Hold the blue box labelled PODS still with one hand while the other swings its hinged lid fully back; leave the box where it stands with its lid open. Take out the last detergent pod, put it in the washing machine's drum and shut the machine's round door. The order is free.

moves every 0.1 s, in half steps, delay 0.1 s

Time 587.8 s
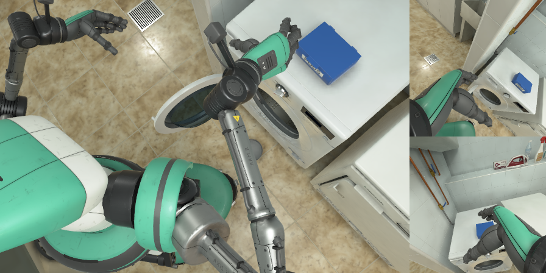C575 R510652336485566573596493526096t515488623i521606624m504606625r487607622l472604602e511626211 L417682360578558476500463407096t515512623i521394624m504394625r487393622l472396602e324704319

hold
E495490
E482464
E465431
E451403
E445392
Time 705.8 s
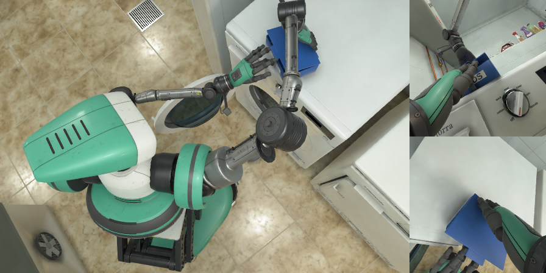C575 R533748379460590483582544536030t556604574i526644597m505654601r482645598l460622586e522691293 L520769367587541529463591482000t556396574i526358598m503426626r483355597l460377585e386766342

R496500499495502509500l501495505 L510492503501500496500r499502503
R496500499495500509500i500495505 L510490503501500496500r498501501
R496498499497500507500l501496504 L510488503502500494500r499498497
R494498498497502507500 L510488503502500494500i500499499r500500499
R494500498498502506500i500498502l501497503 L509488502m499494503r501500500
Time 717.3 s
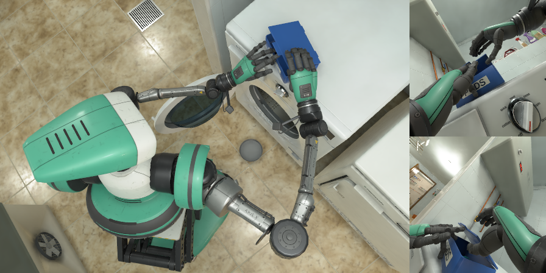C575 R535735358482542589492409541060t515510624i521584625m504584625r488585622l473587609e525723227 L522764368589534529469594486000t556396574i527358599m504444624r487389620l460377585e389764341

R497500513 Lr499508502
R499500504
hold
Lr500507503
R503498502
R509490505
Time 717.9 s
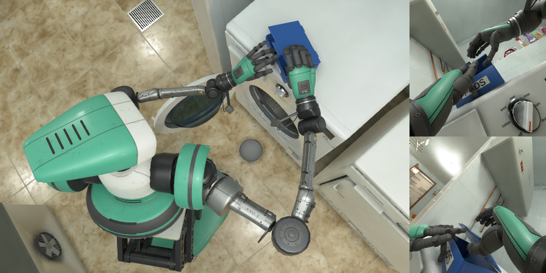C575 R534735360482542589492409541060t515510624i521584625m504584625r488585622l473587609e527724229 L522764368589534529469594486000t556396574i527358599m504444624r487389620l460377585e389764341

R515478507 Lr501507503
R519466508 Lr501508503
R525458510
R533452513 Lr501509502
R540448517 Lr500509502
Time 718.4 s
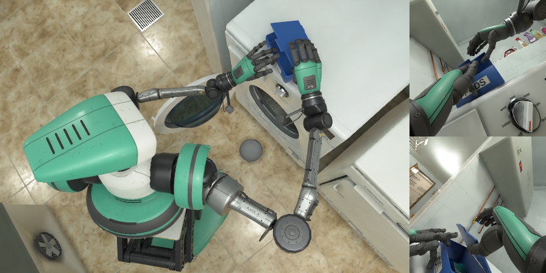C575 R538728362482542589492409541060t515510624i521584625m504584625r488585622l473587609e528722231 L522764368589534529469594486000t556396574i527357599m504444624r487388621l460377585e389764341

R548452520498500499500 Lr500507501
R554458522 Lr499508501
R558466523 Lr499508502
R559474522
R555486521 Lr499508503
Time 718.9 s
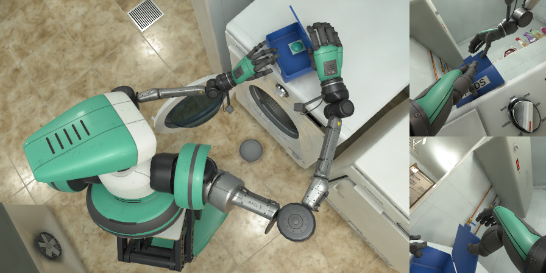C575 R551717367482543589491410542060t515509624i521584625m504584625r488585622l473587609e531717239 L522764368589534529469594486000t556396574i527357599m504444624r487389619l460377585e389764341

R547494517 Lr500508504
R537498514
R527500511
R515500507 Lr501508503
Lr501509503
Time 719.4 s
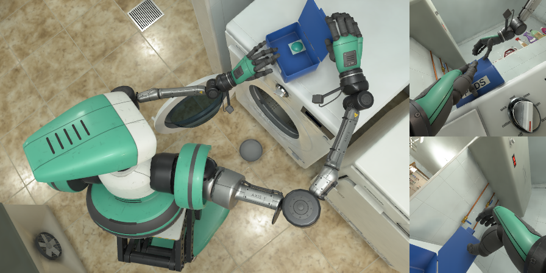C575 R561715371482542589491409542060t516509624i521584625m504584625r488585622l473587609e535718247 L523764368589534529469594486000t556396574i527357599m504443624r487388621l460377585e389764341

Rt497500500
Lr501508502
R498500499t497503500i500497500m500497500r500497500l500497500 L500502500r500506501
R485496493t497509500i500491500m500491500r500491500l500491500 L498490499r500504500
R469492488498500499500t498501500i500499500m500498500r500494500l500494500 L490476497r499504500
R457496481491498495500t500512499i500495500m500497500r500494500l500495500e483484466 L468468492r499503500e463490524
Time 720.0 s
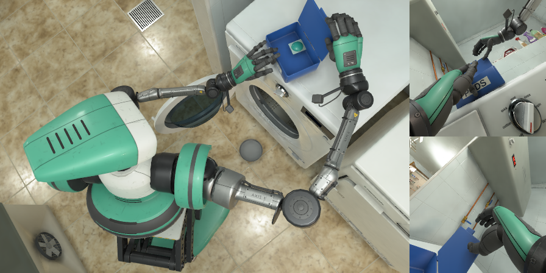C575 R560714370482543589492409542050t515514625i521579625m504579625r488580622l473581609e534718246 L522763368589535529468594485000t556396574i527357599m504442625r487391621l460377585e389764341

R453504475482496493500t502525495i500487498m500494499r500495500l500496500 L443472488r499499500e441486535
R465520477473494492500t500504500i500495500m500495500r500495500 L423480484i500499498r500497500
R475532480468492489500t500498501i500497500m500495500l500497500 L411486483i500498497
R484536482464492487500t500500501i500498500 L406490484i500497496r501498500
R484536482464492487500t500497500i500499500m500498500 L406490484i501496494
